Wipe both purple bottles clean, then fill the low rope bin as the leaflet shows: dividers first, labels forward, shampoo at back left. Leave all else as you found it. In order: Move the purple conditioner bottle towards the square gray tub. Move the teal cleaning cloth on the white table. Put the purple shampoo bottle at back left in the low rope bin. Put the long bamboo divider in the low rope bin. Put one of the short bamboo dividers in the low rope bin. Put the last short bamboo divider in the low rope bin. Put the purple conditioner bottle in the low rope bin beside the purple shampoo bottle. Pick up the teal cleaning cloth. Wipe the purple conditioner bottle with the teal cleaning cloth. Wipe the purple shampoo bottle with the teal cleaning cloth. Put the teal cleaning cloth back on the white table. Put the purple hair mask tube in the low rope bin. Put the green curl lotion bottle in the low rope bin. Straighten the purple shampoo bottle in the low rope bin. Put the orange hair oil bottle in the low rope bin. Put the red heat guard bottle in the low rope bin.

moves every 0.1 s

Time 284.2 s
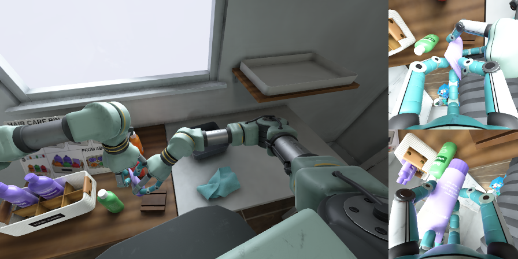C546 R446638310431562464550505414037t500458649i514513647m486513647e557593335 L443618312493600498586507550019t500519645i515491644m486492644e386560281 E477546

Lt500500502i501499503m499499503
Lt500497501i497502501
Lt500495500i496503500m504503500
Lt500495500i495503500m505503500
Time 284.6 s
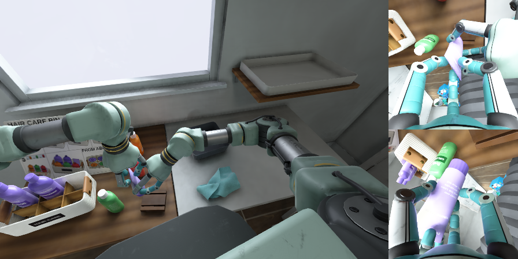C546 R446638310431562464550505414037t500458649i514513647m486513647e557593335 L443618312493600498586507550021t500518647i516491647m484491647e386560281 E477546

Lt500495500i495503500m505503500
Lt500495500i495503500m505503500
Lt500499500i495503500m505503500
Lt500500499i499501499m506504499
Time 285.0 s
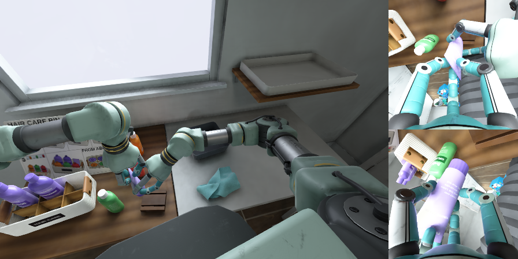C546 R446638310431562464550505414038t500458649i514513647m486513647e557593335 L443618312493600498586507550012t500515647i511493648m489493648e386560281 E477546

Lm506504499
Lm506504499
Lt500489495i487507493m512508492
Lt500479489i476514483m522514481
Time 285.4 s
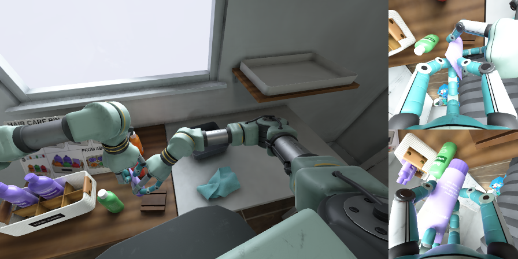C546 R446638310431562463550505414037t500458649i514513647m486513647e557593335 L443618312493600498586507550006t500516647i509495646m495495647e386560281 E477546

Lt500473484i470518475m529519472
Lt500474484
Lm527518474
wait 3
R500499498t500507498i500496500m501496500
Rt500502500i500498500m500498500
